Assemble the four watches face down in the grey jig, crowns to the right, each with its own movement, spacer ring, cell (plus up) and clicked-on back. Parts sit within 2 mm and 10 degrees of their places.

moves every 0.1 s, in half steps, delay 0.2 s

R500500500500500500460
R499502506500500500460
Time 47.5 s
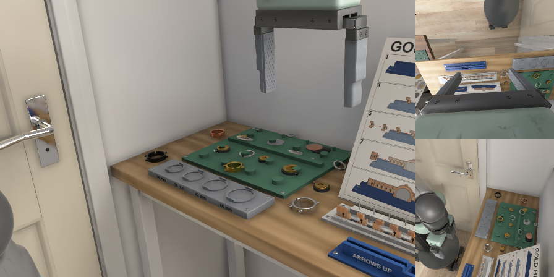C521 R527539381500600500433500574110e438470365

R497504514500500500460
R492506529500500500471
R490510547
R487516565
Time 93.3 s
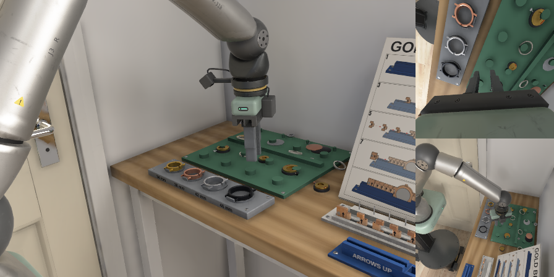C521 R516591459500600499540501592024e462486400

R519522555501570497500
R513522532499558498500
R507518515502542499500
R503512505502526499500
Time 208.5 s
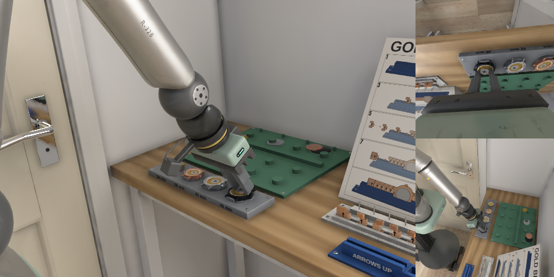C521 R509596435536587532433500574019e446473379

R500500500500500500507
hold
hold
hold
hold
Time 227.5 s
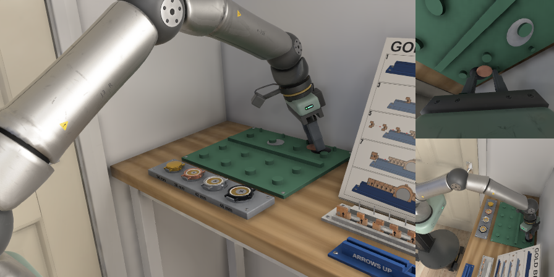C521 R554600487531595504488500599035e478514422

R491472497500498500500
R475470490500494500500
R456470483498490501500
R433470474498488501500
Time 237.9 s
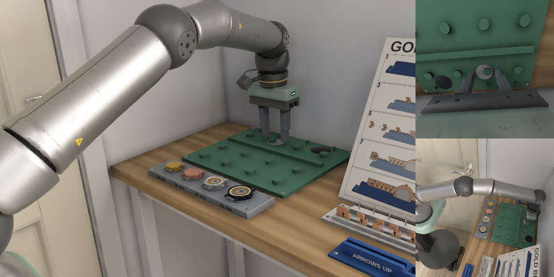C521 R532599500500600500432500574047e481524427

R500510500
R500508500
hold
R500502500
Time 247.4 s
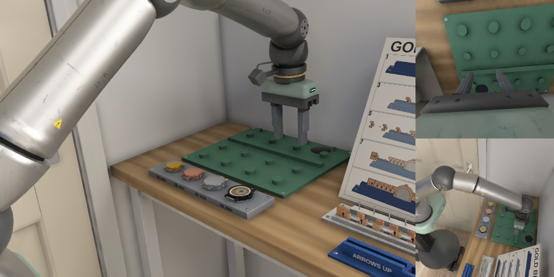C521 R539590473500600500433500574052e482505409

R546526527
R527526516
R513516509
R505510504
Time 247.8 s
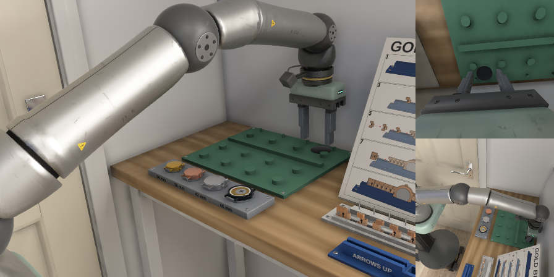C521 R553595482500600500433500574052e490526418

R501506502
hold
hold
hold
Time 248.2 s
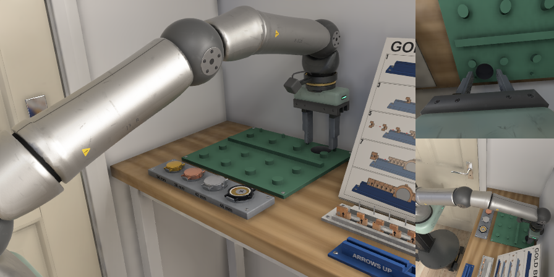C521 R555598483500600500433500574052e491530419

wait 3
R502502499
R502504499
R500508500
R500510500
R500510500
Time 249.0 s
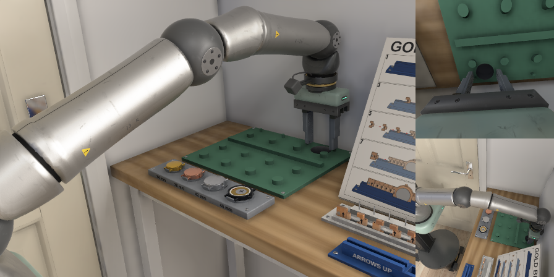C521 R555599483500600500433500574052e491530419

R500510500
R500508500
R500506500
hold
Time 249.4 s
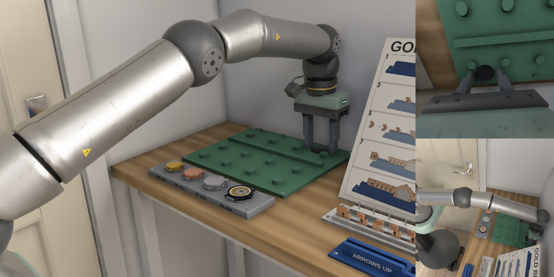C521 R555601483500600500433500574052e491530419

hold
R500502500498500501489
hold
hold
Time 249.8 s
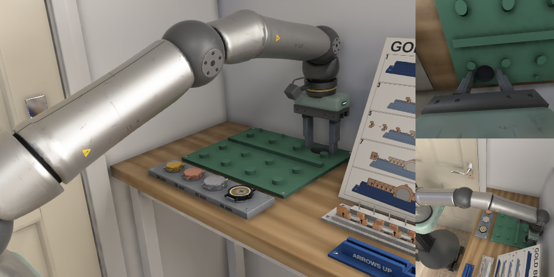C521 R555601483500600500433500574051e492530419

hold
R500502500500500500497
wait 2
R500498500
R500492500
R499480498
R495472496
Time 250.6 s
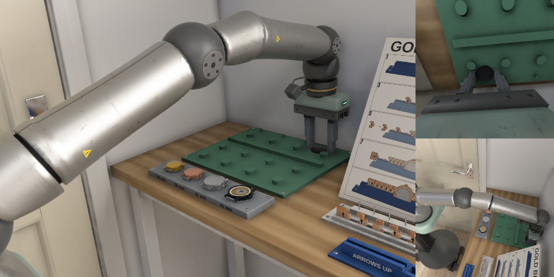C521 R555601483500600500433500574043e492531420

R487468487
R477466475
R459468458e479410449
R443474444
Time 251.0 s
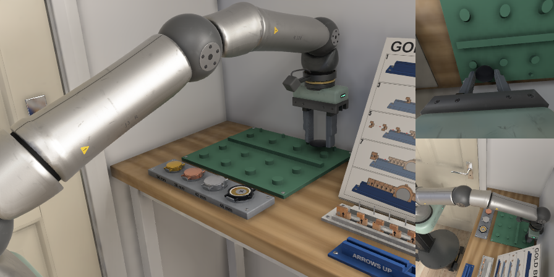C521 R554596482500600500433500574043e490526418

R433478433
R431484430
R428490429
R427494428
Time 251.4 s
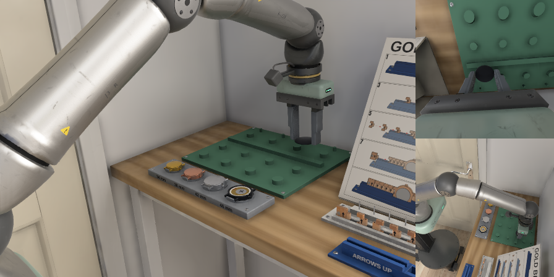C521 R542590470500600500433500574043e484505406

R427500428
R429504427
R428508429
R431510433
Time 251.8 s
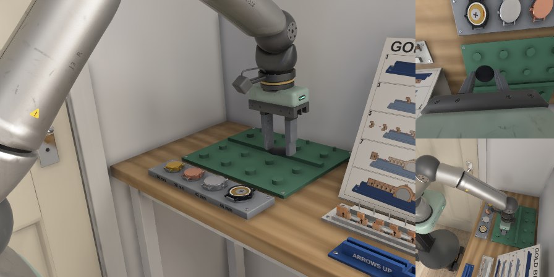C521 R527589454501600500433500574043e472489394

R443514441
R455518453
R468520468
R480518480
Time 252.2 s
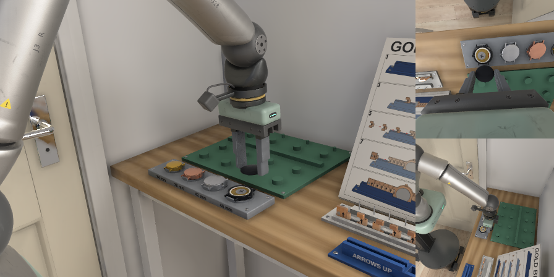C521 R512591440500600500433500574043e461480386

R491514489
R495510496
hold
R500502500
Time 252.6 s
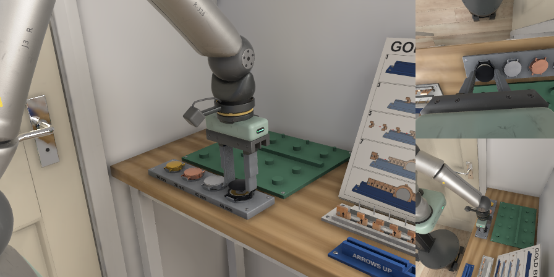C521 R507595435500600500433500574043e459478384

hold
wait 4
R500502500
hold
R500504500
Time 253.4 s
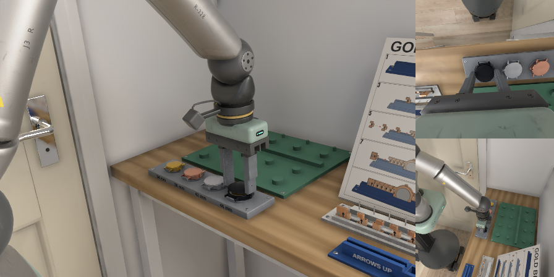C521 R507595435500600500433500574043e459479384

R500504500
R502504499
R502504499
R500504500
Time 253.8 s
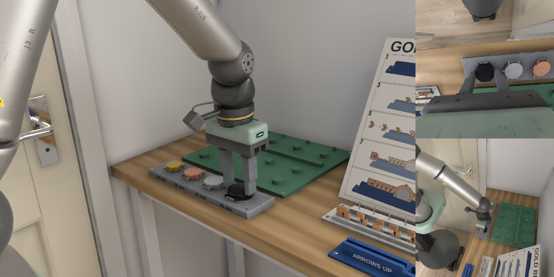C521 R507596435500600500433500574043e459479385

hold
hold
R500500500500500500507
hold
hold
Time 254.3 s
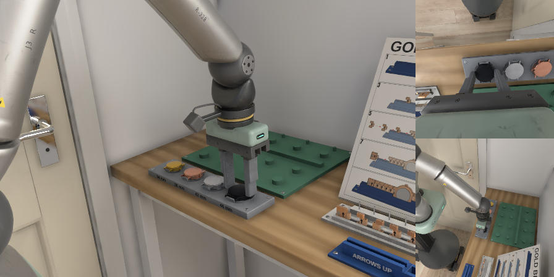C521 R507597434500600500433500574043e460479385

hold
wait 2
R500496500
R500492500500500500470
R500492500
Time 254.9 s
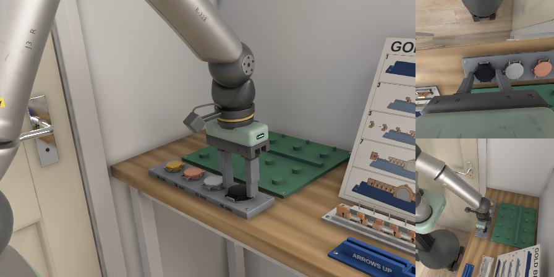C521 R507597434500600500433500574050e460479385

hold
hold
R500502500
R500504500
R500506500
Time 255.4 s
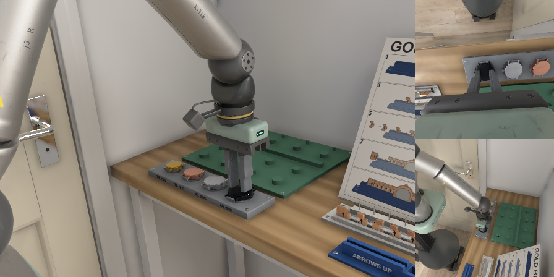C521 R507595434500600500433500574020e459479384

R500508500
R500512500
R500520500
R500526500
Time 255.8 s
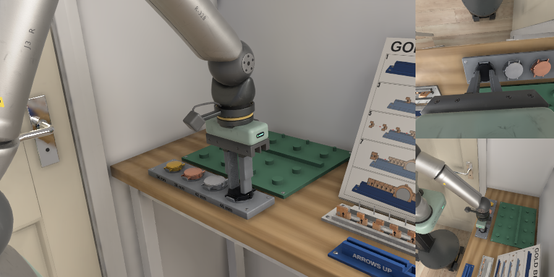C521 R507596434500600500433500574020e460479385

R500532500
R500538500
R500538500
R500540500
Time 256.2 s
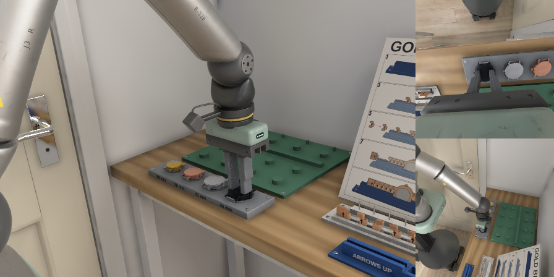C521 R507597434500600500433500574020e460479385

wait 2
R500532500
R500522500
R500514500
R500506500
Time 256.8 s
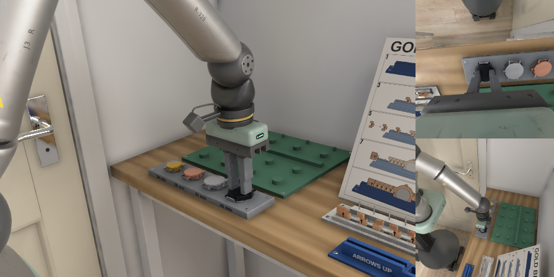C521 R507597434500600500433500574020e460479385

R500504500
hold
hold
R500500500
R500494500
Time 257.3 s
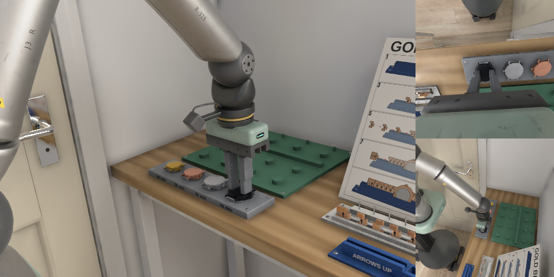C521 R507597434500600500433500574020e460479385

R500482500
R500468500500500500540
R500452500500500500540
R500440500500500500540
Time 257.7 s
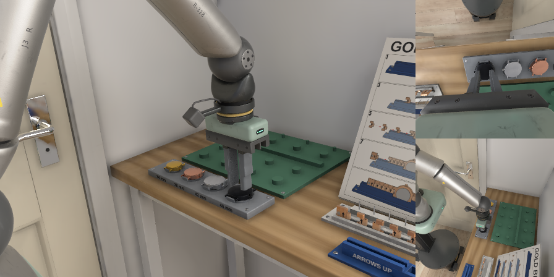C521 R507594434500600500433500574021e459478384

R500440500500500500519
R500444500
R500458500
R500470500
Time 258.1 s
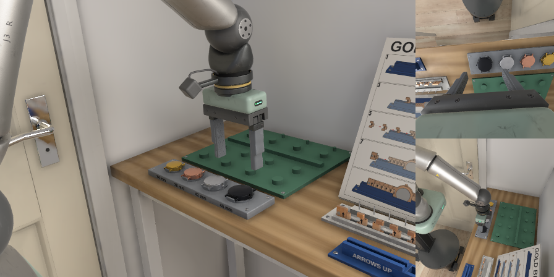C521 R507581434500600500433500574079e452475381

R500484500
R500490500
hold
hold
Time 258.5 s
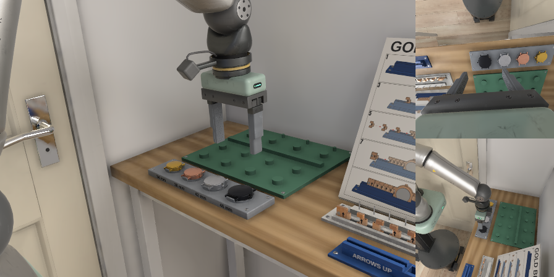C521 R507575434500600500433500574079e449474379

R500500500
hold
hold
hold
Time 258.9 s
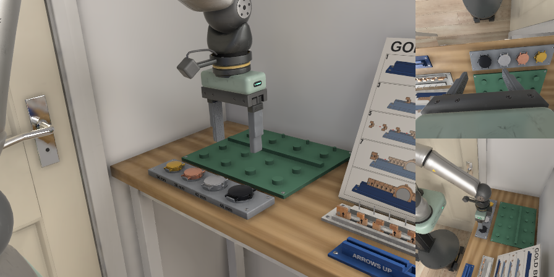C521 R507575434500600500433500574079e449474379

hold
hold
hold
hold
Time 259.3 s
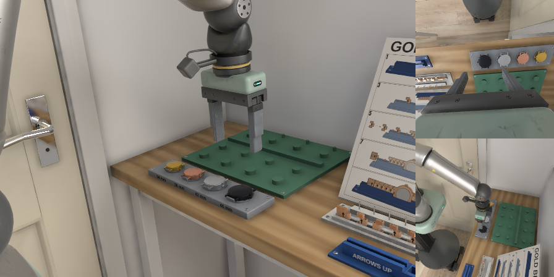C521 R507574434500600500433500574079e449474379

done
